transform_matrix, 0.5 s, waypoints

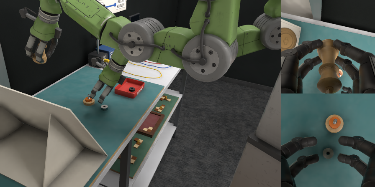R 476 227 867, 34 25 -90, 59 -81 0, 34, tips 18 -25 131, 18 25 131, -18 25 131, -18 -25 131. L 586 396 1034, 39 15 -91, 59 -80 13, 17, tips 19 16 145, 18 -18 146, -18 -19 145, -18 20 146. Base. Camera -225 635 1352, 65 -58 -50, -63 -77 7
right matrix: 0.728 0.593 0.343 0.476 0.536 -0.805 0.253 0.227 0.427 -0.001 -0.904 0.867; gripper: 0.034; thumb: 0.018 -0.025 0.131; index: 0.018 0.025 0.131; middle: -0.018 0.025 0.131; ring: -0.018 -0.025 0.131
left matrix: 0.705 0.590 0.394 0.586 0.584 -0.798 0.149 0.396 0.402 0.125 -0.907 1.034; gripper: 0.017; thumb: 0.019 0.016 0.145; index: 0.018 -0.018 0.146; middle: -0.018 -0.019 0.145; ring: -0.018 0.020 0.146
base: 0.000 0.000 0.000

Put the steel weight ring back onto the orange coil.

right matrix: 0.729 0.593 0.343 0.476 0.536 -0.805 0.253 0.229 0.426 -0.001 -0.905 0.821; thumb: 0.018 -0.024 0.130
left gripper: 0.002; thumb: 0.018 0.011 0.143; index: 0.018 -0.007 0.141; middle: -0.018 -0.008 0.141; ring: -0.018 0.007 0.142
